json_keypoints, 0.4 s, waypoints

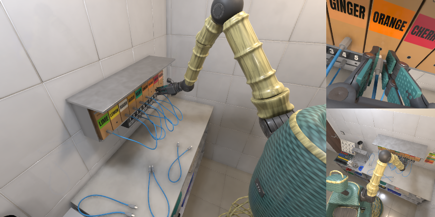R 645 -674 379, 87 -32 -38, -35 -94 0, 16. Base. Camera 502 318 919, 10 -81 -57, -99 -10 -2
{"arm": {"points": [540.7, -635.0, 424.9, 650.9, -656.8, 378.9, 638.4, -690.4, 378.9]}, "base": [0.0, 0.0, 0.000]}

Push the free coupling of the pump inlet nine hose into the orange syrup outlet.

{"arm": {"points": [539.4, -635.5, 425.9, 647.4, -663.5, 380.6, 640.5, -682.8, 380.6]}, "base": [0.1, 0.0, 0.000]}
